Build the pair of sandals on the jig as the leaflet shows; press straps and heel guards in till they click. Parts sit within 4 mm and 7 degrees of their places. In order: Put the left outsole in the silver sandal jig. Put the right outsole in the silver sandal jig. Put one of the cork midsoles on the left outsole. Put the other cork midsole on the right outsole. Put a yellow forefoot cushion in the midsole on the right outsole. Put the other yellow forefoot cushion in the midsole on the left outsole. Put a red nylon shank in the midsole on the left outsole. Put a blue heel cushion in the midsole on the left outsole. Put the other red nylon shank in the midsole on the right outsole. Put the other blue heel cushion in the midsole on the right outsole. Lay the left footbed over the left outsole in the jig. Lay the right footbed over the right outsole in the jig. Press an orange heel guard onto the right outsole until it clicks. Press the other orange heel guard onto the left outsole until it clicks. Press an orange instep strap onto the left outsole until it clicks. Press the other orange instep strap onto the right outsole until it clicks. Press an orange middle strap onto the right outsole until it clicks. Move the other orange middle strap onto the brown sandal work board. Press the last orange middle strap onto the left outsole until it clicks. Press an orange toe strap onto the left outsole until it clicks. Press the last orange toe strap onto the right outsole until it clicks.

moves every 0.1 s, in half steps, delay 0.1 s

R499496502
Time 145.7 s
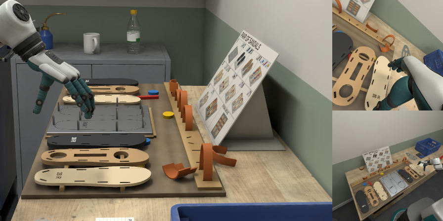C516 R448588546500600500600500493096t515488623i521606624m504606625r487607622l472604602e357501520

R499490502
R498476504e496484498
R498460504e497464501
R498442504e497448501
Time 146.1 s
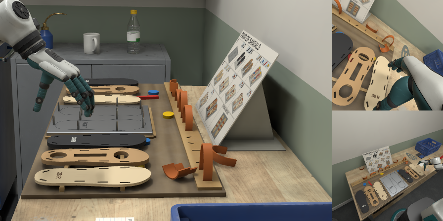C516 R448586546500600500600500493096t515488623i521606624m504606625r487607622l472604602e356500520

R498440504e497446501
R498446504e497450501
R501454503e500456500
R501460503e501462498
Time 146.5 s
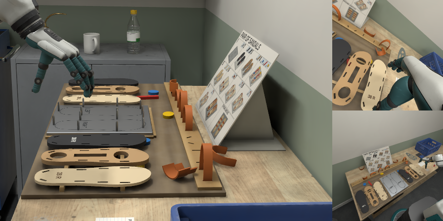C516 R447575546500600500600500493096t515488623i521606624m504606625r487607622l472604602e356489521

R501466503e502466496
Re503480493
hold
R499500502
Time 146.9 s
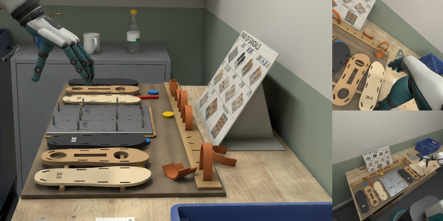C516 R447570546500600500600500493096t515488623i521606624m504606625r487607622l472604602e357481521

hold
hold
hold
hold
Ri501500500r500494501l500499500
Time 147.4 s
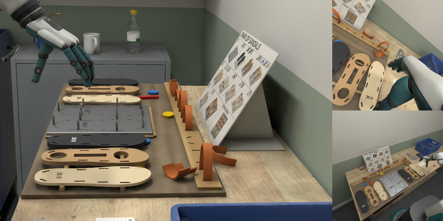C516 R448570546500600500600500493096t515488623i521606624m504606625r487607622l472604602e357481521

Ri502500500m501500500r500467498l502482507
Rm502500500r502438474l505451500
Ri502500500m502500500r502444453l507437475
Rr503469452l505456455
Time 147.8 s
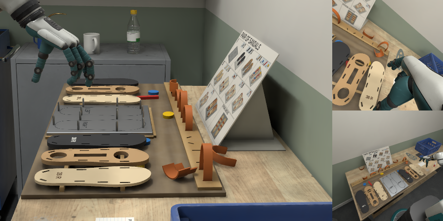C516 R448570546500600500600500493096t515488623i523605624m505606625r487556609l474569608e357481521

Rl503483458
Rl500499479
Rl501500496
Rr500500498l501500498 B500501502
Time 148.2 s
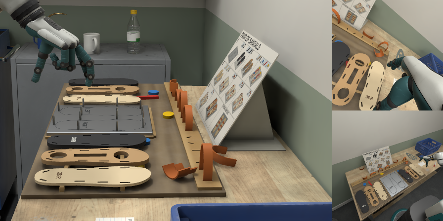C516 R448570546500600500600500493096t515488623i524605624m506606625r490540570l478538561e357481521

B499502509
Rr500500498l500501498 B498505520
Rr500500498 B496508531
B495511542
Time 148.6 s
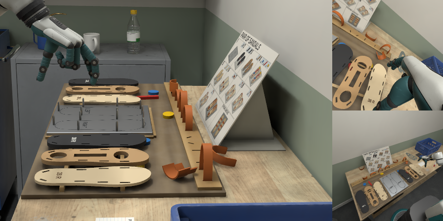C516 R450570551500600500600500496096t515488623i524605624m506606625r490540568l479539560e360481523

Rr500500498 B493513553
B492515561
B491517569
B491518574
